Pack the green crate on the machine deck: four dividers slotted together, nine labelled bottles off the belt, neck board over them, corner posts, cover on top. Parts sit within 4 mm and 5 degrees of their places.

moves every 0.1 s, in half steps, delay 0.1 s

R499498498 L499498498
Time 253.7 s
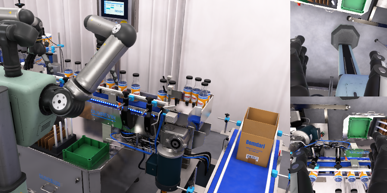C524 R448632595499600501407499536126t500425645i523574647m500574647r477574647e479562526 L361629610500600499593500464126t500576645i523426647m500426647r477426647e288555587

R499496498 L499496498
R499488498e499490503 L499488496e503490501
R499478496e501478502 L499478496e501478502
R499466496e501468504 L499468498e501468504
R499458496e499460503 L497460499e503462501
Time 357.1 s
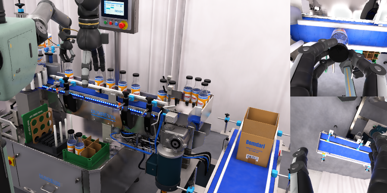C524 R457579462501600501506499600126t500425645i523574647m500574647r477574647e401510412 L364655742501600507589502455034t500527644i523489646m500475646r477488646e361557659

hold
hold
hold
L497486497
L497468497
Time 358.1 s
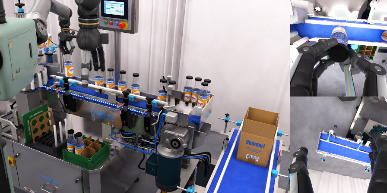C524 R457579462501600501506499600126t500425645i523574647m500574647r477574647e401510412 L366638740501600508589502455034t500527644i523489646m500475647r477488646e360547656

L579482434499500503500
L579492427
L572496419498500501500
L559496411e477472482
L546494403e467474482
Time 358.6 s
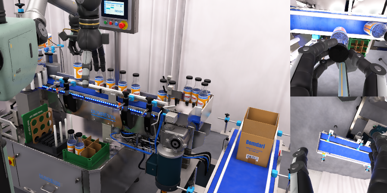C524 R458579462500600501506499600126t500425645i523574647m500574647r477574647e401510412 L388636721499600507589504455034t500527644i523489646m500475647r477488646e359533650

L536496398500500500500
L532498394
L534506394
L538516399
L541526402
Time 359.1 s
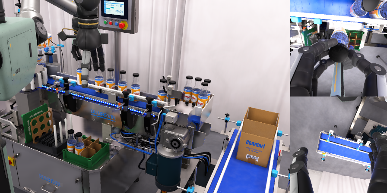C524 R457579462501600501506499600126t500425645i523574647m500574647r477574647e401510412 L399637693499600508589504455034t500527644i523489646m500475647r477488646e350526644

L542534406e502518512
L542542410
L540548411
L536556417
L531566422
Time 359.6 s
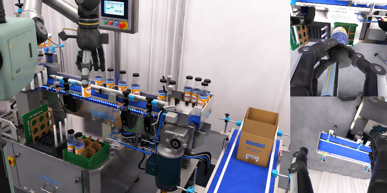C524 R457579462501600501506499600126t500425645i523574647m500574647r477574647e401510412 L411649669499600507589504455034t500527644i523489646m500475647r477488646e352531647

L528574425
L527578430
L526580432
L526580432
L523578431
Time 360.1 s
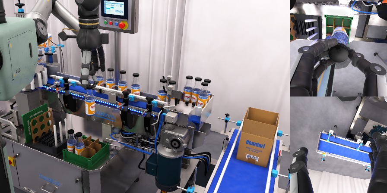C524 R457579462501600501506499600126t500425645i523574647m500574647r477574647e401510412 L419671650499600507590504456034t500527644i523489646m500475647r477488646e365546656

L523578431
L515580432
L501580432
L485582435
L472580442
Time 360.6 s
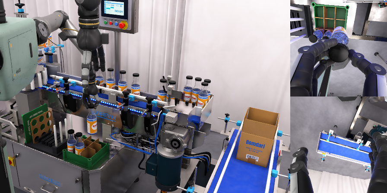C524 R458579462501600501506499600126t500425645i523574647m500574647r477574647e401510412 L423694631499600507590504456034t500527644i523489646m500475647r477488646e378571661

L468576456
L477572474
L487560487
L494542494
L494524496
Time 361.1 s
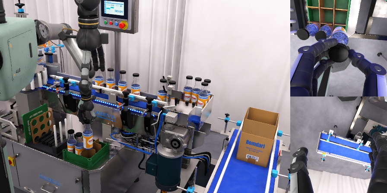C524 R457579462501600501506499600126t500425645i523574647m500574647r477574647e401510412 L418714623499600507590504456034t500526644i523489646m500475647r477488646e383588659

hold
hold
hold
hold
L499498498
L499502498
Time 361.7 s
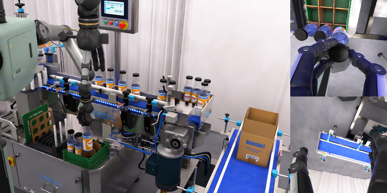C524 R457579462501600501506499600126t500425645i523574647m500574647r477574647e401510412 L418716623499600507590504456034t500527644i523489646m500475647r477488646e383591659

L499508498
L497514499
L497518499
L497518499
L496520501
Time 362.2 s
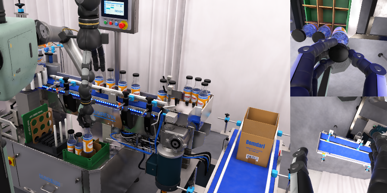C524 R457579462501600501506499600126t500425645i523574647m500574647r477574647e401510412 L418720623499600507590504456034t500527644i523489646m500475647r477488646e383593658

L495522504
L496522506
L497524503
L498530501
L499538496
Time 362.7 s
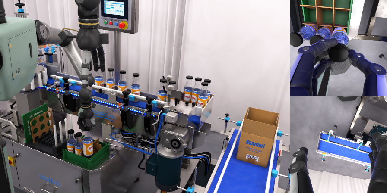C524 R457579462501600501506499600126t500425645i523574647m500574647r477574647e401510412 L417727624499600507590504456034t500527644i523489646m500475647r477488646e384598657

L500546494
L502546493502500499500
L501534496e514530485
L499518496
L499504498500500500500t500477492i500511496m500516495
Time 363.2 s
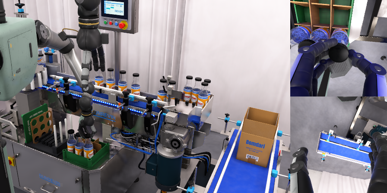C524 R457579462501600501506499600126t500425645i523574647m500574647r477574647e401510412 L418739624499600507590504456034t500527644i523489646m500475647r477488646e386607653

hold
hold
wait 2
L497498499
hold
L496502499
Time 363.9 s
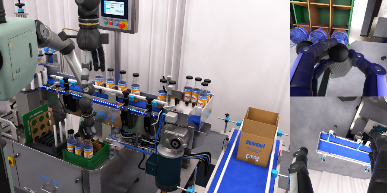C524 R457579462501600501506499600126t500425645i523574647m500574647r477574647e401510412 L418740624499600507590504456034t500527644i523489646m500475647r477488646e386608653

L497504499
hold
L499498498
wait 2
L499500498t500488497i500506498m500508498r500506498
Lt500499500i500501500m500501500r500501500
Lt500501500i500499500m500499500r500499500
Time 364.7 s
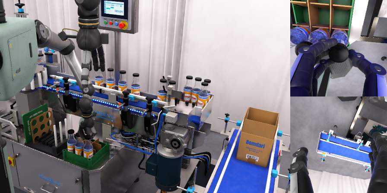C524 R457579462501600501506499600126t500425645i523574647m500574647r477574647e401510412 L418740624499600507590504456035t500527644i523489647m500475647r477487646e386608653

L497500499
Lt500500499i500499500m500499500r500499500
Lt500501500i500499500m500499500r500499500
Lt500504500i500495500m500495500r500495500
Lt500509500i500487499m500492499r500487499
Lt500507500i500485499m500494500r500482499
Lt500504500i500482499m500497500r500483499
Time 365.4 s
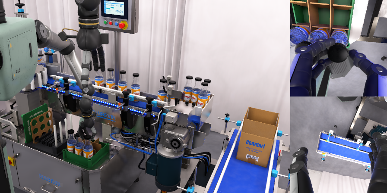C524 R457579462501600501506499600126t500425645i523574647m500574647r477574647e401510412 L418741624499600507590504456045t500532644i523482647m500469647r477481646e386608653

Lt500500501i500491500r500493500
Lt500498501i500497501r500499501
Lr500502501
Lt500497500
Li500501500
Lr500501500
L497488499
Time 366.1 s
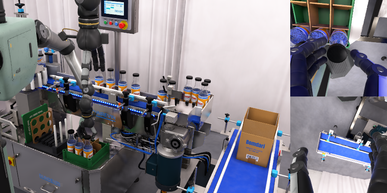C524 R457579462501600501506499600126t500425645i523574647m500574647r477574647e401510412 L418741624499600507590504456049t500533645i523469647m500467646r477469647e386608653

L497470499
L497446503
L492422513m500501500
L486406528m500502500
L478404541499500498500m500503500
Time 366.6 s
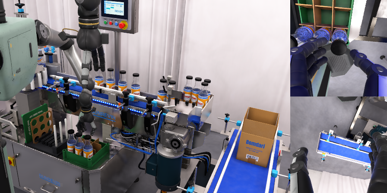C524 R457579462501600501506499600126t500425645i523574647m500574647r477574647e401510412 L417730625499600507590504456049t500533645i523469647m500466646r477469647e385600656

L474406549
L473408551
L475410551499500498500
L479408551
L482408552
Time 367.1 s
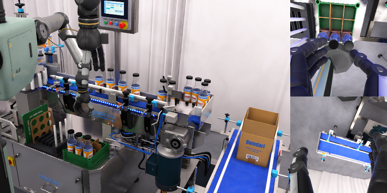C524 R457579462501600501506499600126t500425645i523574647m500574647r477574647e401510412 L411704638501600507590502456046t500533645i523469647m500469647r477469647e377570661

L486408553
L489408554e461408477
L493408555
L496408556
L500410557498500501500
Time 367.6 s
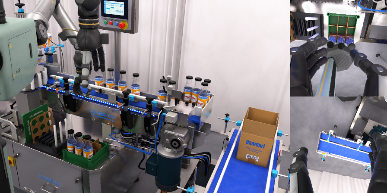C524 R457579462501600501506499600126t500425645i523574647m500574647r477574647e401510412 L408679653501600507590502456046t500533645i523469647m500469647r477469647e368543655

L504412558
L508412561
L509418566
L514426573498500501500
L521440584
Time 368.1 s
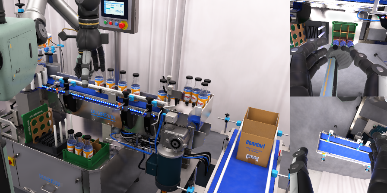C524 R457579462501600501506499600126t500425645i523574647m500574647r477574647e401510412 L410656670501600506590502455046t500533645i523469647m500469647r477469647e361527647

L528456590498500501500
L532474595
L536490596
L536500589500500500500
L532502584500500500500
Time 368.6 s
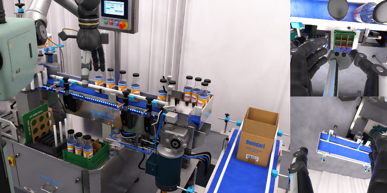C524 R457579462501600501506499600126t500425645i523574647m500574647r477574647e401510412 L418645695500600505589502455046t500533645i523469647m500469647r477469647e370530649

L524502566
L516500543
L508498523
hold
hold
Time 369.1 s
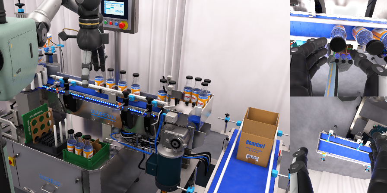C524 R457579462501600501506499600126t500425645i523574647m500574647r477574647e401510412 L425647712500600504589502455046t500533645i523469647m500469647r477469647e381539653

L497496497500500500500
L497498499
hold
hold
L497504497t500503500i500497500m500497500r500496500
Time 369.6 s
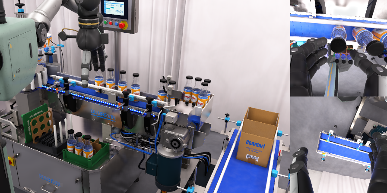C524 R457579462501600501506499600126t500425645i523574647m500574647r477574647e401510412 L425647712500600504589502455046t500533645i523469647m500469647r477469647e381539653

L497510497m500496500
L497514497t500503500i500497500
L499516498m500498500
L499522498
L497524497
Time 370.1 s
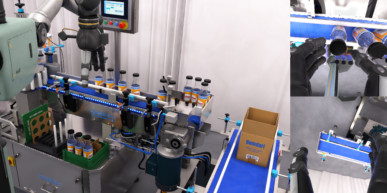C524 R457579462501600501506499600126t500425645i523574647m500574647r477574647e401510412 L425650712500600504589502455052t500535645i523466647m500466646r477466647e382541654

L497520497
L497516497
L497508497
hold
L497498499
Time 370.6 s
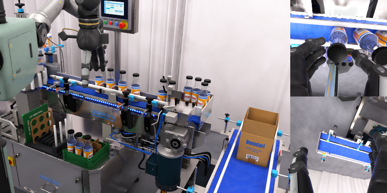C524 R457579462501600501506499600126t500425645i523574647m500574647r477574647e401510412 L425656712500600504589502455052t500535645i523466647m500466646r477466647e382544655

hold
Lt500498500i500502500m500502500r500502500
Lt500495500i500505500m500505500r500505500
L497496497
Lt500495500i500505500m500505500r500505500
Lt500495500i500505500m500505500r500505500
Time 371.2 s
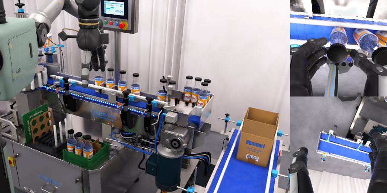C524 R457579462501600501506499600126t500425645i523574647m500574647r477574647e401510412 L425656712500600504589502455045t500532645i523470647m500470647r477470647e382545655

Lt500495500i500505500m500505500r500505500
Lt500495500i500505500m500505500r500505500
Lt500498500i500505500m500501500r500505500
Lt500500499i500505500r500505500
Li500505500r500505500
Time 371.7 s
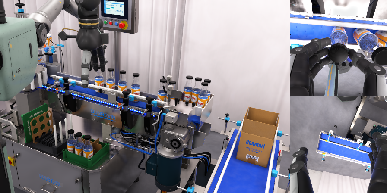C524 R457579462501600501506499600126t500425645i523574647m500574647r477574647e401510412 L425655712500600504589502455038t500528645i523477647m500472647r477477647e382544655

Li500505500m500501500r500505500
Li500505500r500505500
Li500505500r500505500
Lt500501501i500505500r500505500
Li500505500r500505500
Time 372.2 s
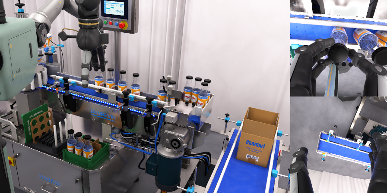C524 R457579462501600501506499600126t500425645i523574647m500574647r477574647e401510412 L425655712500600504589502455039t500528644i523484647m500472647r477484647e382544655

Li500505500r500501500
Li500506500
Lt500498499i500501499m500501499r500502499
Lt500489497i500504498m500506499r500506498
Lt500481494i500507496m500509497r500510496
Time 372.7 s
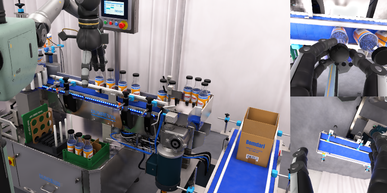C524 R457579462501600501506499600126t500425645i523574647m500574647r477574647e401510412 L425655712500600504589502455039t500530645i523488647m500474647r477486647e382544655

Lt500481494i500509496m500510498
Lt500483495m500509498
Lr500509497
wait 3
L497494499
L497480497
